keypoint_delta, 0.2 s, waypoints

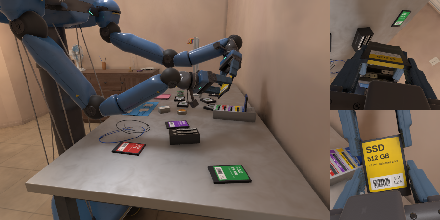R 226 164 762, 94 21 27, 35 -64 -69, 69. L 253 141 797, -32 61 -73, 34 -64 -68, 69. Base. Camera 349, -1 32 95, 100 3 0

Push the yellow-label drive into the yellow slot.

R500499501493512512505491488 L500501501497504506503491492 B500500500
